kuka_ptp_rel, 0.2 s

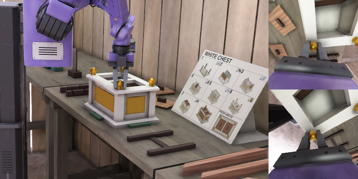R joints 155 -1 34 136 -22 -30 158, 314 -85 990, 0 0 -100, 100 -1 0, 26. L joints 120 62 53 136 -63 -87 -170, 354 203 991, 0 0 -100, -100 -9 0, 26. Torso joints 820. Base. Camera 143 -1756 1417, 13 96 -26, 99 -12 5

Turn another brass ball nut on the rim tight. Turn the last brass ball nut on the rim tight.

R: PTP_REL {A1 0.03, A2 -0.02, A3 0.00, A4 0.03, A5 0.00, A6 0.05, A7 0.04}
R: GRIP(37.3)
L: PTP_REL {A1 0.00, A2 0.00, A3 0.00, A4 0.01, A5 -0.01, A6 0.00, A7 -0.05}
L: GRIP(37.3)
